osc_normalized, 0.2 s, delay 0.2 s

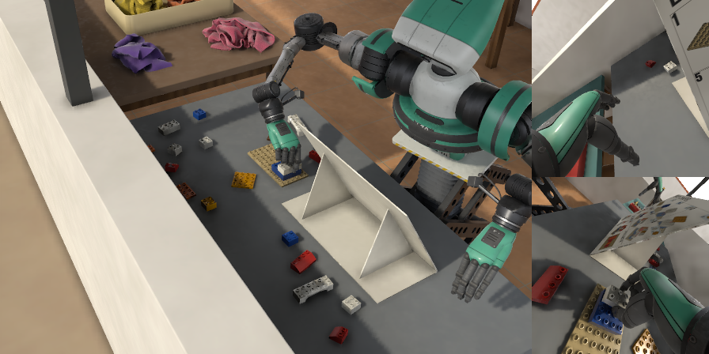R 376 -280 43, 3 6 -100, 25 97 7, 12, tips 13 31 123, 16 70 125, 7 45 63, -10 43 56, -22 42 51. L 472 364 148, 0 1 -100, -100 0 0, 96, tips 15 12 123, 21 -106 124, 4 -106 125, -13 -107 122, -28 -104 102. Base. Camera 1455 725 1189, -54 -56 -63, -72 70 0

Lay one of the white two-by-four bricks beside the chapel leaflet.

[0.020, -0.018, 0.000, 0.000, 0.000, 0.000, 1.00, 0.000, 0.000, 0.000, 0.000, 0.000, 0.000, 0.000, 0.000, 0.000, 0.000, 0.000, 0.000, 0.000, 0.000, 0.000, 0.000, 0.000, 0.000, 0.000, 0.000, 0.000, -1.00, 0.000, 0.000, 0.000, 0.000, 0.000, 0.000, 0.000, 0.000, 0.000, 0.000, 0.000, 0.000, 0.000, 0.000, 0.000, 0.000, 0.000, 0.000]
